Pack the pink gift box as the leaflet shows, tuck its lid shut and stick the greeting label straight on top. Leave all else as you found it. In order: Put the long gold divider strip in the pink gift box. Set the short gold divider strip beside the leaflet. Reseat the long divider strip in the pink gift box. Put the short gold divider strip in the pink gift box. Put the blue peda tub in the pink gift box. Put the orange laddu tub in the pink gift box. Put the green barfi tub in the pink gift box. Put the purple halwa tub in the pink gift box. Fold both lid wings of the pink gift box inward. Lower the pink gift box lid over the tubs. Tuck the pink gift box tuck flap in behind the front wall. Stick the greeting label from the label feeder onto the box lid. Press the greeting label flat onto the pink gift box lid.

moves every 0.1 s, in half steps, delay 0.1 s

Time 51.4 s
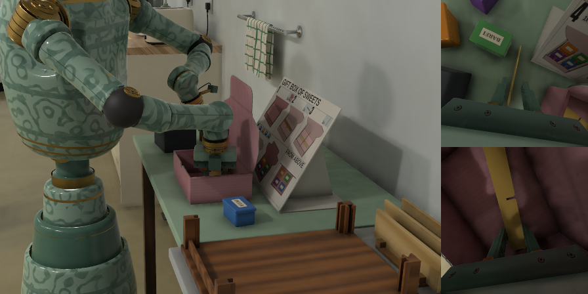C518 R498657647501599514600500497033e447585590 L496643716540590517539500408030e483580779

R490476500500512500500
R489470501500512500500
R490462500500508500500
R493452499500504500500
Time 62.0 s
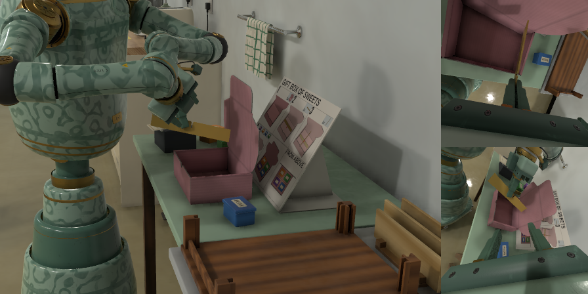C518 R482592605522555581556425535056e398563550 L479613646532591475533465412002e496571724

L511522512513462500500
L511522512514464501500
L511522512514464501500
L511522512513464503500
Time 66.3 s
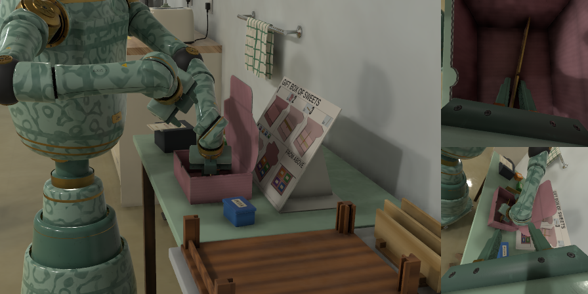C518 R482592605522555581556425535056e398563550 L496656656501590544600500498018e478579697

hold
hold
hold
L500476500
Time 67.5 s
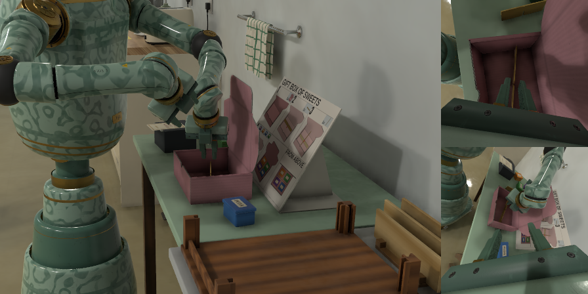C518 R482592605522555581556425535056e398563550 L494636666511590542597499478018e493567713

L491486585503540503500
L492492593504540501500
L492496596503540500500e517502593
L491500598503540500500e510510600
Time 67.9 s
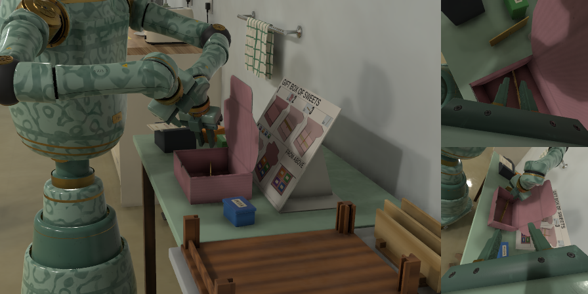C518 R482592605522555581556425535056e398563550 L493634684523589538587499451032e499566731

L492506599503540500500
L493510595503538500500
L494512587502538501500
L498514576503540500500
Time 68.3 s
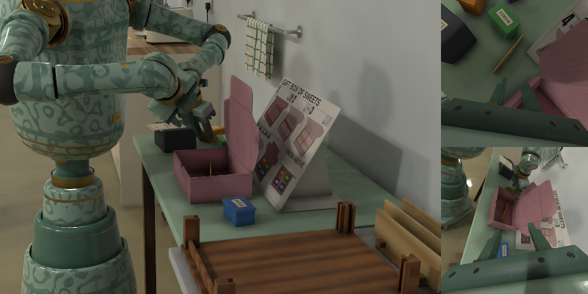C518 R482592605522555581556425535056e398562550 L492635703533589531570499429032e497569753

L499518566503540500500
L501522550501538498500
L504524534501536498500
L504520521501528498500
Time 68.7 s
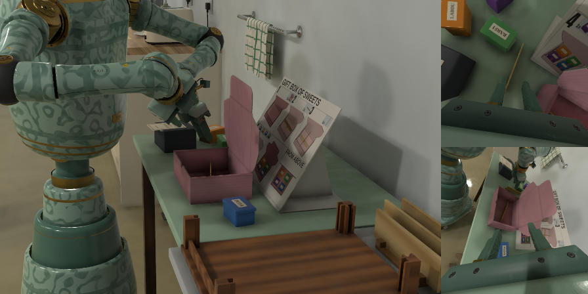C518 R482592605522555581556425535056e398562550 L492639713540589523550500414032e493573766

L503514512500520500500e482512532
L502506507500510500500
L500502503
hold
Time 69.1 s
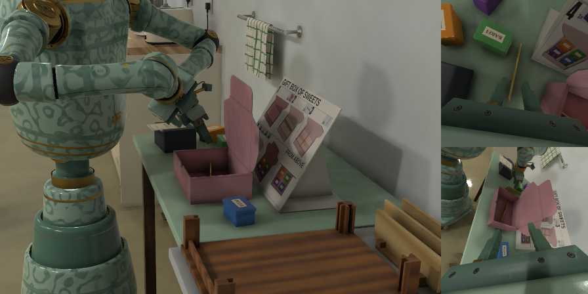C518 R482592605522555581556425535056e398563550 L493642715543588519539500408032e489575773

hold
hold
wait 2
L503516503
L505532507
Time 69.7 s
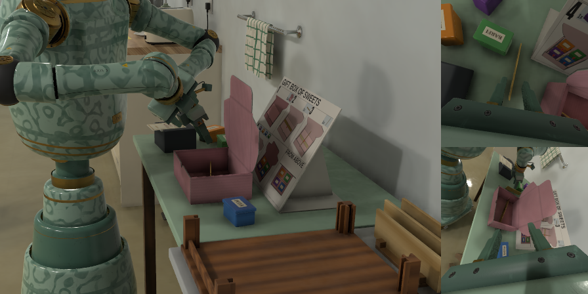C518 R482592605522555581556425535056e398563550 L493643715543588519539500408032e489576773

L505536507
L505534507
L505530504
L503526503
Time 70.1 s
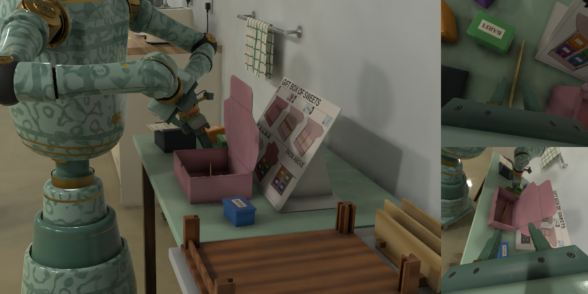C518 R482592605522555581556425535056e398563550 L494651717543588519540500408032e487579774

L502522501
L502520501
L502512501
hold
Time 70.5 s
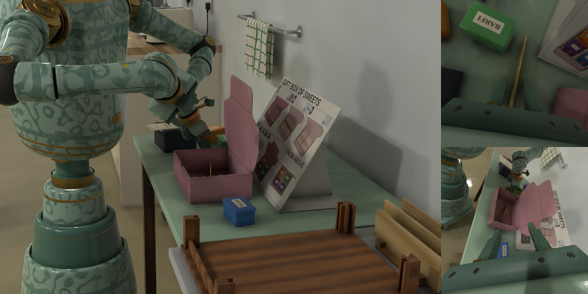C518 R482592605522555581556425535056e398563550 L495655717543588519540500408032e486580773

hold
L499500502498500499468
hold
hold
hold
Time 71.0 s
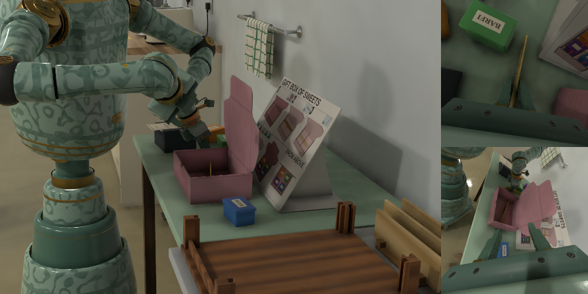C518 R482592605522555581556425535056e398563550 L495655717544588518539500408002e486580774

hold
hold
L500478500
L498456499
L494442495500500503500
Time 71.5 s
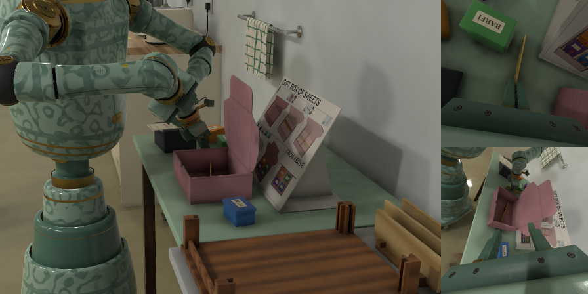C518 R482592605522555581556425535056e398563550 L495652717544588518539499408002e487578774

L487440487502500504500
L467442471501500508500
L445446453502500514500
L431450442502500517500
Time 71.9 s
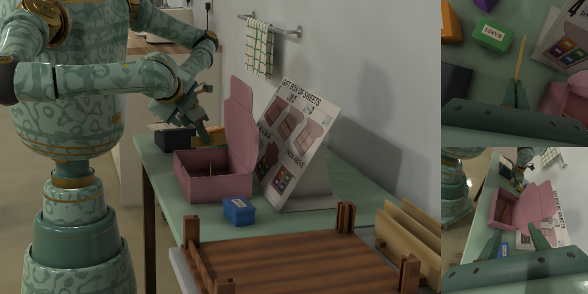C518 R482592605522555581556425535056e398563550 L490640713540590518539501408002e491575769

L430452437503502515500
L446454423501508511500
L469460411501516506500
L492474401502522501500
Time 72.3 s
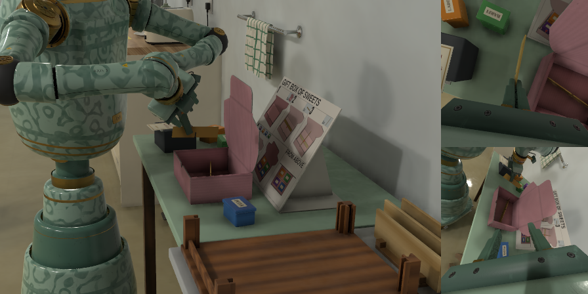C518 R482592605522555581556425535056e398563550 L478631701532593518536505407002e497571754

L510486398503528497500
L523496395501534493500e489518424
L529508397499534492500e479538440
L531522404495530491500
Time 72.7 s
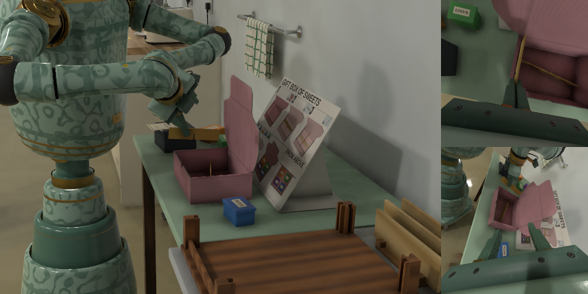C518 R482592605522555581556425535056e398563550 L479628679537592513518507402002e498570734

L533532414490524487500
L529530436489516488500
L519524457490510490500
L509514479492506494500
